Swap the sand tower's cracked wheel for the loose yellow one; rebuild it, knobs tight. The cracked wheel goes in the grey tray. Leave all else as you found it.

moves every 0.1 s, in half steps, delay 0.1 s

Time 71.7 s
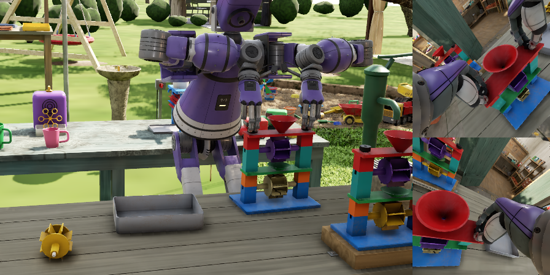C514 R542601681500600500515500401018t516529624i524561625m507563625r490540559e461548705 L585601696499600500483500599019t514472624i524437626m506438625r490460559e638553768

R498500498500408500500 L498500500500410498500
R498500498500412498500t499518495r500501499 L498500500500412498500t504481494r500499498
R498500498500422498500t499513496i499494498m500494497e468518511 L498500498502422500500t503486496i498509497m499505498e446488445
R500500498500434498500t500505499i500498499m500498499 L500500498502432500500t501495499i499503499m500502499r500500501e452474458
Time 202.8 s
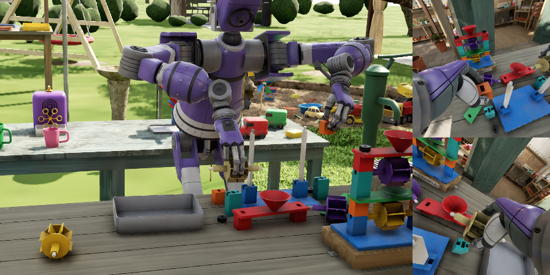C514 R523626654505600500521499402055t515513624i523587625m506580624r490543556e446560709 L604603704462591486465500594025t516473624i523433625m506433625r490457555e650554801

R391514485
R391516485
R389516485
R393514483502502500500
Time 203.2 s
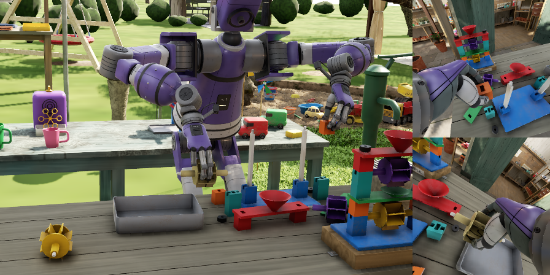C514 R500629651505600500522498402055t515513624i523587625m506580624r490543556e431562719 L604603704462591486465500594025t516473624i523433625m506433625r490457555e650554801

R398514480e460500536
R412512478e471498528
R432508481 Lt501481494i499510497m499509496
R452504484
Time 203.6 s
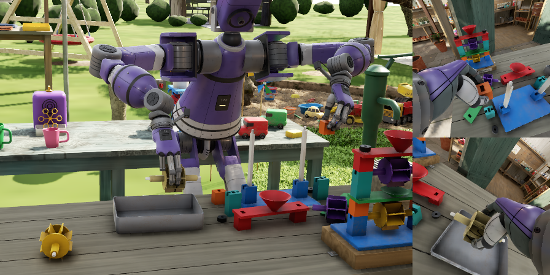C514 R481632647505600500521499402055t515513624i523587625m506580624r490543556e424562725 L604603704462591486465500594025t516473624i523433625m506433625r490457555e650554801

R470504487502500502500
R479502491t501519498
R491500495
R496500497
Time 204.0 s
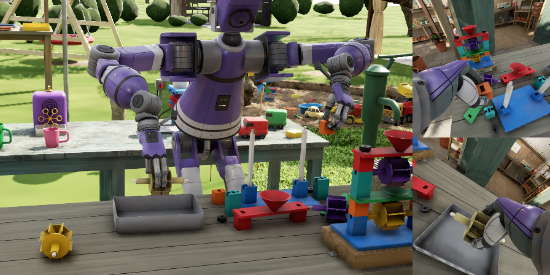C514 R475633645504600501521500402055t515513624i523587625m506580624r490543556e424563725 L604603704462591486465500594025t515473624i524434625m506433624r490457555e650554801

hold
hold
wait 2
R498508502501504496500
R496520501501506494500
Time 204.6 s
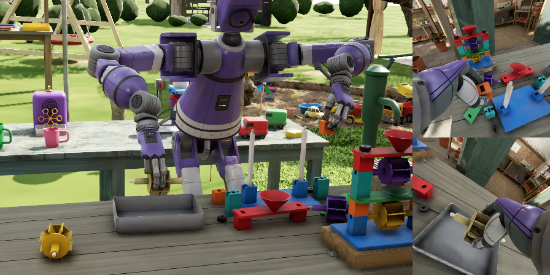C514 R474633645505600501520500402055t515513624i523587625m506580624r490543556e424563725 L604603704462591486465500594025t515473624i524434625m506433624r490457555e650554801

R496540501501506492500
R496556501501506494500
R498562502501504496500
R500558500
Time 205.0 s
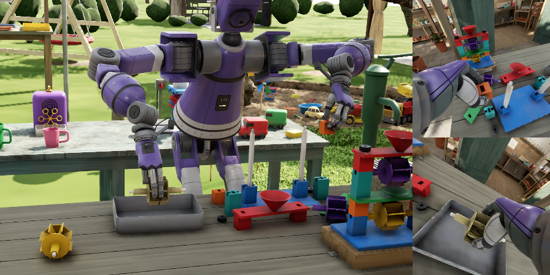C514 R474644645509600502516500401055t515513624i523587625m506580624r490543556e425566724 L604603704462591486465500594025t515473624i524434625m506433624r490457555e650554801

R502546500
R500534500e512508488
R500522500e510504489
R500514500t501515498i500490500m500497500e505504497
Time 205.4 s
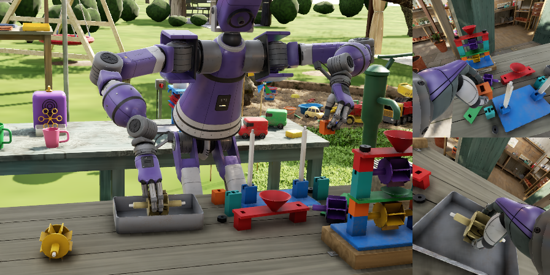C514 R474651645510600502516500401055t515513624i523587625m506580624r490543556e427568722 L604603704462591486465500594025t515473624i524434625m506433624r490457555e650554801

R500510500t500505500i500497500m500499500e502504498
Rt500499500i500501500m500501500e502500498
R500500500t500499500m500501500
Rt500498500i500501500m500502500
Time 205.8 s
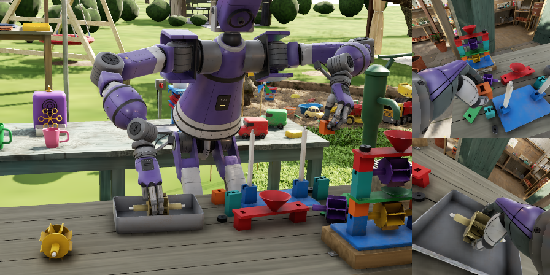C514 R474653645510600502516500401060t514510624i523589625m506582625r490543556e427569722 L604603704462591486465500594025t515473624i524434625m506433624r490457555e650554801

Rt500498500i500502500m500502500
Rt500494500i500505500m500507500r500499502
Rt501487500i500511500m500512500r500499505
Rt501484500i500513500m500516501r500497506
Ri500508500r500498506
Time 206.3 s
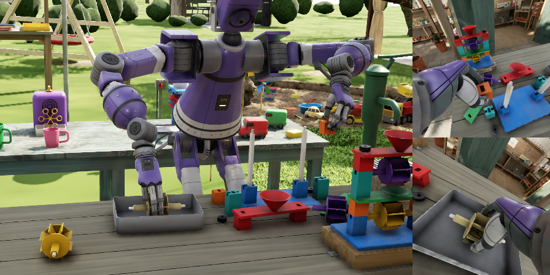C514 R474653645510600502516500401085t515497625i524601625m506594625r490541560e427569722 L604603704462591486465500594025t515473624i524434625m506433624r490457555e650554801

Rt500495500i500501500r500499505
Ri500497501m500502500
Ri500498500r500500502
Rr500500502
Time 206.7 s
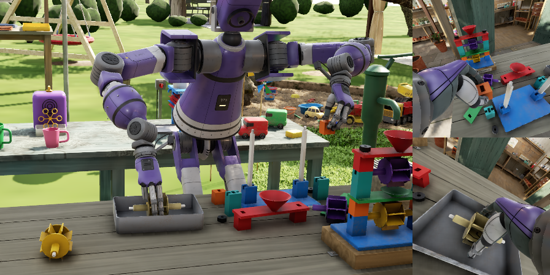C514 R474652645510600502516500401093t515492624i524601626m506600626r490540565e427569722 L604603704462591486465500594025t515473624i524434625m506433624r490457555e650554801

hold
hold
R500502500
hold
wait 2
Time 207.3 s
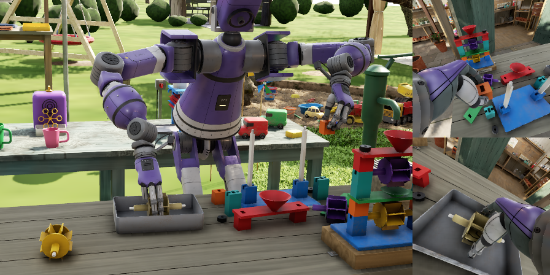C514 R474653645510600502516500401093t515492624i524601625m506600626r490540566e427569722 L604603704462591486465500594025t515473624i524434625m506433624r490457555e650554801

R500488500 L500488502
R498470500 L497476506
R494450499 L494458515
R492440499 L492448523
R494450501500492500500 L495448517
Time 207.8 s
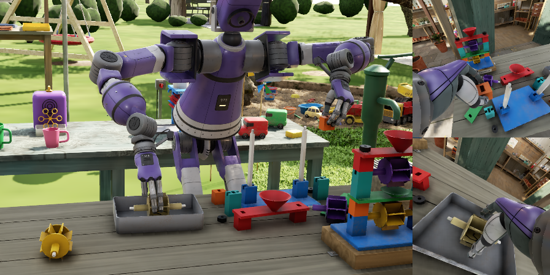C514 R473646645510600502516500401093t515492624i524601625m506600626r490540567e425566725 L603597706462591486465500594025t515473624i524434625m506433624r490457555e650553803

R493466503500484500500 L499456506
R489474504500474500500 L502468490
R481472507500466502500 L505480481e496480487
R476470510498462502500 L507490481e496484487
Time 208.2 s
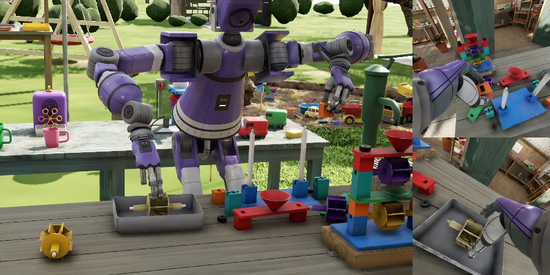C514 R471638646509600503529500404093t515492624i524601625m506600626r490540567e422564727 L603588706462591486465500594025t515473624i524434625m506433624r490457555e649550802

R476472512498460500500 L506496487e499494494
R480478511500460500500
R482482509500460500500
R484488510500460502500
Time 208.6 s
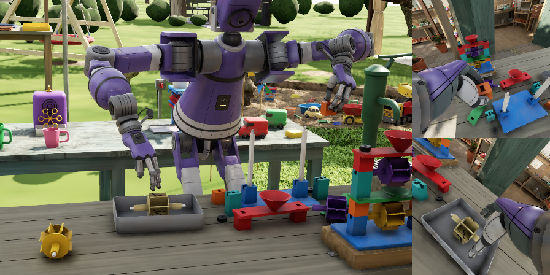C514 R467633648508600504554499416093t515492624i524601625m506600626r490540567e420565730 L604588704462591486465500594025t515473624i524434625m506433624r490457555e649549801

R482488509500460502500
R482490509500460502500
R482490509500460500500
R480492509500460500500
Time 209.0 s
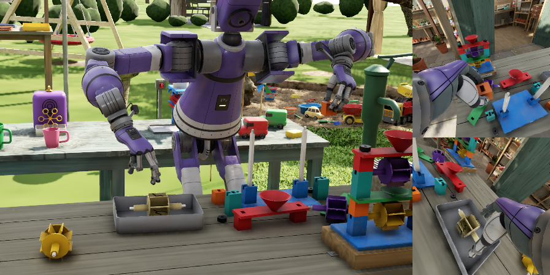C514 R463630650506600506576500435093t515492624i524601625m506600626r490540567e421566729 L604588704462591486465500594025t515473624i524434625m506433624r490457555e649549801

R478490511500460502500
R478492513500460502500e512498488
R478492513500462502500e515494482
R478494511498464500500
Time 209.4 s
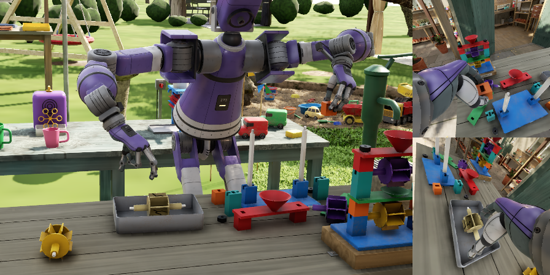C514 R458629652503600507591500459093t515492624i524601625m506600626r490540567e423565726 L604588704462591486465500594025t515473624i524434625m506433624r490457555e649549801

R482496509500470500500
R487500506500478502500
R491498503500484502500
R493500503500490500500
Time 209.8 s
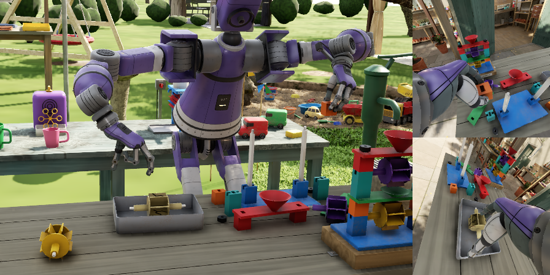C514 R455628654502600506597500477093t515492624i524601625m506600626r490540567e426566724 L604588704462591486465500594025t515473624i524434625m506433624r490457555e649549801

R496500501500494500500
hold
R500500500
hold
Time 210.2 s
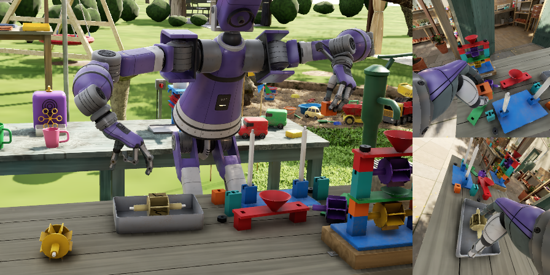C514 R454628654501600506598500481093t515492624i524601625m506600626r490540567e426566723 L604588704462591486465500594025t515473624i524434625m506433624r490457555e649549801

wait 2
B500499500
Lt500480494m500508497 B500497501
B500494503
B501490504
B501487506
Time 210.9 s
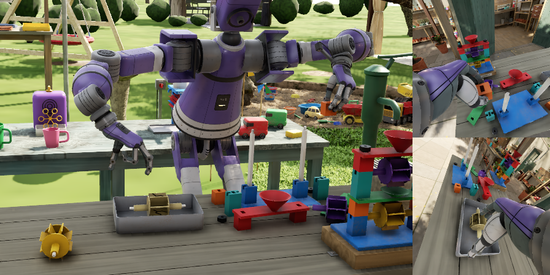C514 R454628653501600506598500481093t515492624i524601625m506600626r490540567e425566722 L603588704462591486465500594025t514473624i524434625m506433625r490457555e647549801

L498500498 B502484507
B502481508
Lt503481495m500509497 B502477509
B502475510
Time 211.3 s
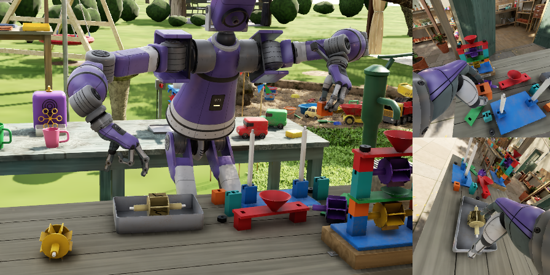C514 R451628649501600506599500483093t515492624i524601625m506600626r490540567e420566716 L599588703462591485463500593025t514473624i524434625m506433625r490457555e640549801

B503472512
B504470513
B504467514
B504465514
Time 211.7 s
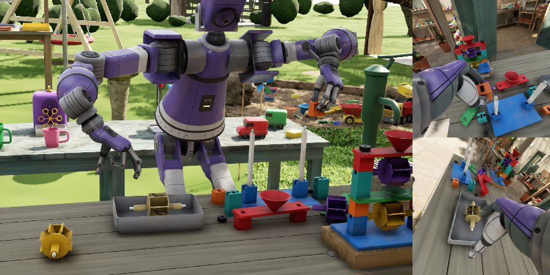C514 R446628641501600506599500487093t515492624i524601625m506600626r490540567e412566707 L592588700463591483460500591025t514473624i524434625m506433625r490457555e629549800

B504463515
B504463515
B504461516
B504460517
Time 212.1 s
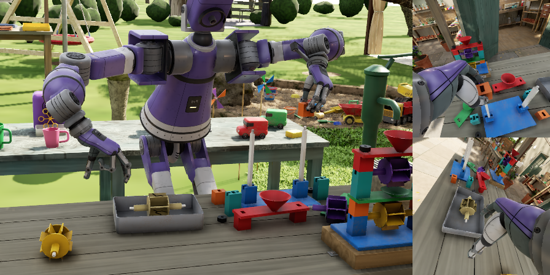C514 R439628632501600506600500491093t515492624i524601625m506600626r490540567e403566696 L583588697463591482456500590025t514473624i524434625m506433625r490457555e616549798

B504459518
Lt503480494m499509497 B504459517
B505458517
B505459517
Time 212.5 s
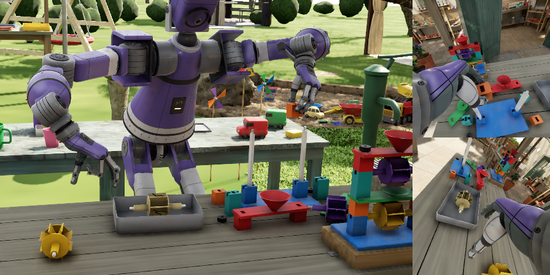C514 R433628621500600506600500496093t515492624i524601625m506600626r490540567e393566683 L573588693464591480451500587025t515473624i524434625m506433625r490457555e601549795

B505459517
B504459517
B504461517
B504462516
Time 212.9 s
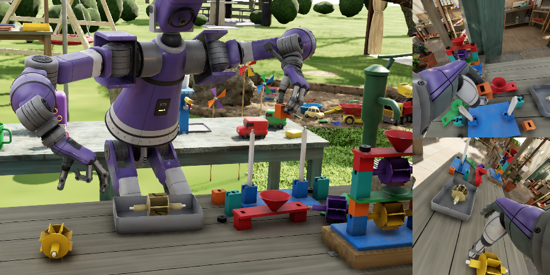C514 R427628609500600507600500501093t515492624i524601625m506600626r490540567e384566670 L563588688465591478447500585025t515473624i524434625m506433625r490457555e586549792

B504464515
B504466514
B504467514
B503469513
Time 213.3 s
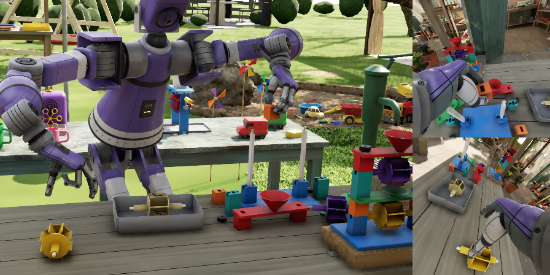C514 R422628599500600507600500505093t515492624i524601625m506600626r490540567e378566658 L555588684466591477443500582025t515473624i524434625m506433625r490457555e574549788

B503472512
B502475510
B502478509
B502481508
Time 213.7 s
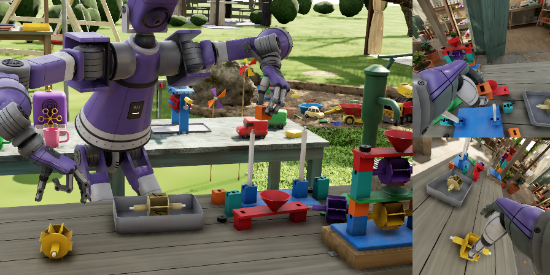C514 R419628591500600507600500509093t515492624i524601625m506600626r490540567e372566649 L549588680467591476441500581025t515473624i524434625m506433625r490457555e565549786

B502483507
B501487505
B501490504
B501494503
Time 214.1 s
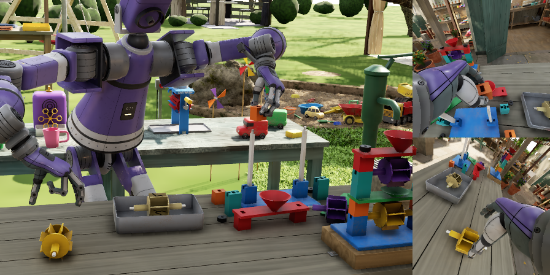C514 R417628586500600507599500510093t515492624i524601625m506600626r490540567e370566644 L546588678468591475439500579025t515473624i524434625m506433625r490457555e560549784

hold
hold
hold
hold
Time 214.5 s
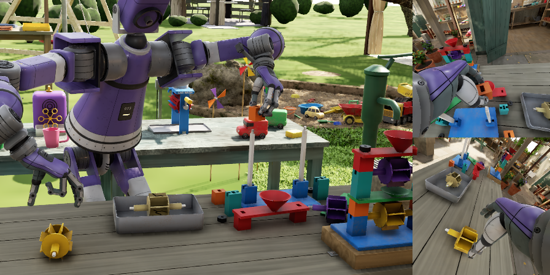C514 R417628585500600507599500511093t515492624i524601625m506600626r490540567e370566643 L546588677468591475439500579025t515473624i524434625m506433625r490457555e560549784

hold
R499508496
R495516493
R493530491
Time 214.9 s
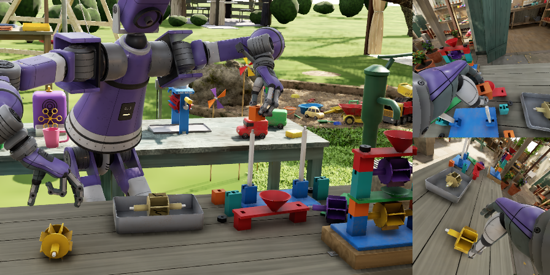C514 R417629585500600507599500511093t515492624i524601625m506600626r490540567e371567643 L545588678468591475439500579025t515473624i524434625m506433625r490457555e560549784

R493538491
R497536495
R498530498
R500522500
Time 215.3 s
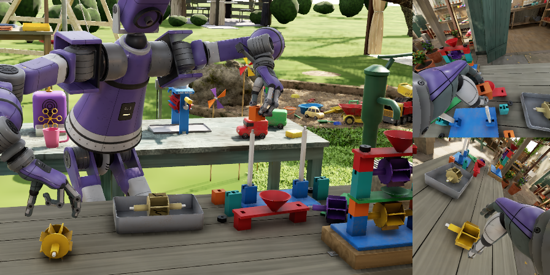C514 R416636584500600507599500511093t515492624i524601625m506600626r490540567e374570642 L545588677468591475439500579025t515473624i524434625m506433625r490457555e560549784

R502514500
hold
R500502500 Lt504480494
hold
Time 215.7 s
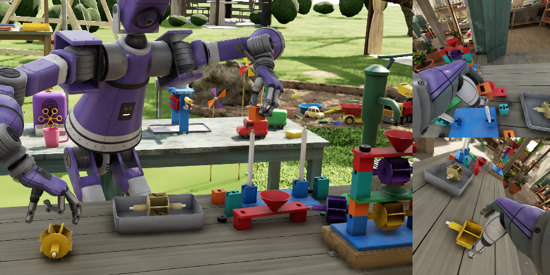C514 R416638584500600507599500511093t515492624i524601625m506600626r490540567e374571642 L545588677468591475439500579025t515473624i524434625m506433625r490457555e560549784

hold
hold
R503512505
R507526509500498500500
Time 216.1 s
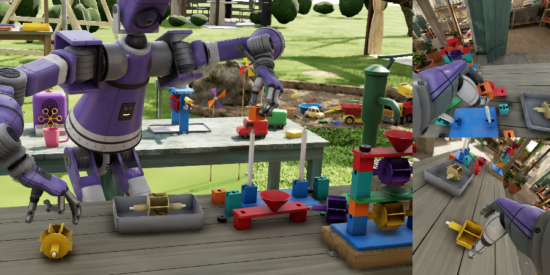C514 R416638584500600506599500511093t515492624i524601625m506600626r490540567e374571642 L545588677468591475439500579025t516473624i524433625m506434624r490457555e560549784

R507542509
R505550507500496500500
R501548504 Lt501480494i499510498
R499540504t500502500i500497500m500498500
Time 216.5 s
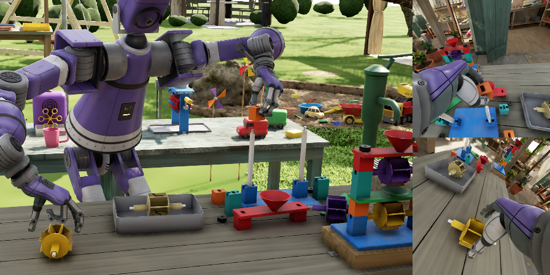C514 R417647585499600507599500513093t515492624i524601625m506600626r490540567e376576641 L545588678468591475439500579025t516473624i524433625m506434624r490457555e560549784

R500526502t500504500i500494500m500496500
R500518502t500504500m500496500
R500508500t500504500i500495500m500496500
Rt500504500i500495500m500495500
